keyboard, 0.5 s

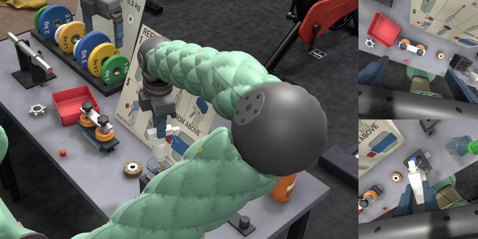R -40 781 903, 0 100 -1, 34 -1 -94, 18. L -196 668 1157, 0 100 0, 74 0 -67, 110. Camera 1028, 1 64 77, 100 -1 0

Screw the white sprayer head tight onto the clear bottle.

R> a1 f1 e35 x18 L> a1
